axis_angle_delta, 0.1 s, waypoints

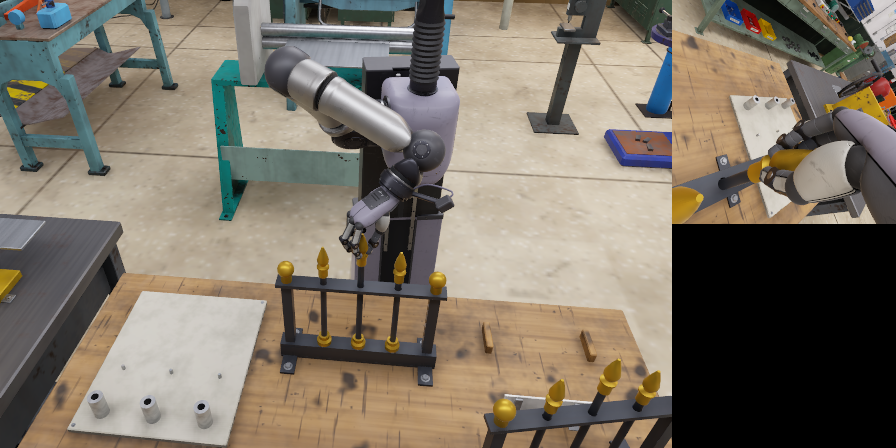R 457 -173 283, 2 -8 -100, 37 -93 8, 8, tips 14 34 104, 19 55 105, 3 55 102, -8 34 56. Base. Camera 1177 -276 906, -79 6 -61, 7 100 0

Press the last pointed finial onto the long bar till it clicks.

position: 0.1 -0.2 1.3; rotation: 0.53 0.84 -0.08 0.8; gripper: 0.0; thumb: -0.1 1.0 -0.4; index: 0.0 -0.7 -0.2; middle: 0.0 -0.6 -0.1; ring: -0.1 0.0 -0.1
base: 0.0 0.0 0.0
